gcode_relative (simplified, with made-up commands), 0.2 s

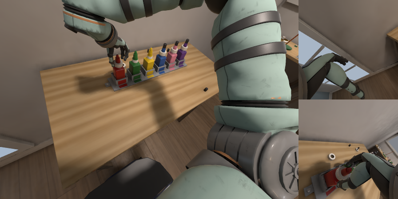R 561 -173 124, 0 0 -100, 44 -90 0, 47, tips 13 9 105, 18 69 105, 3 69 105. L 442 388 284, 0 0 -100, -95 -30 0, 81, tips 13 10 103, 18 -89 104, 3 -90 105. Base. Camera 217 -45 405, 38 -41 -83, -53 -83 17

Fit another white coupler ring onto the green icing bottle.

T1 G91 G1 X6.0 Y-3.0 Z26.2 A0.1 B-0.6 C-0.5 S47.6
